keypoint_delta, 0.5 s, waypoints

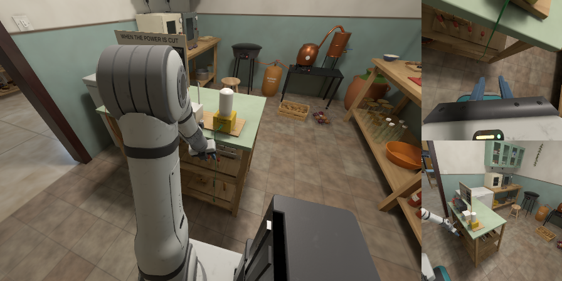R -4 563 544, 31 90 31, 95 -30 -7, 31. Base. Head -75 40. Camera 1369, 0 64 77, 100 0 0

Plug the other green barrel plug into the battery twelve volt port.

R486629501542507422532487476 B500500500 E501500
